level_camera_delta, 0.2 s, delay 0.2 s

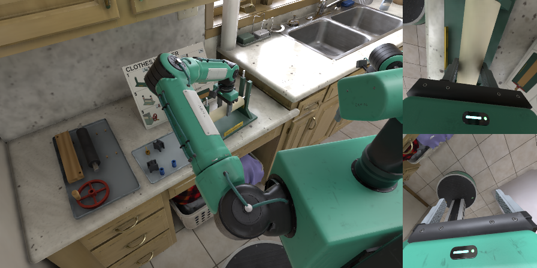R 516 577 625, 0 100 0, 98 0 20, 110. L 101 757 856, 0 100 0, -64 0 77, 47. Base. Camera 856, 0 73 68, 100 0 0

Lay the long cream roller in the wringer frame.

R500500499500500500500 L500513499500500500490 B500500500
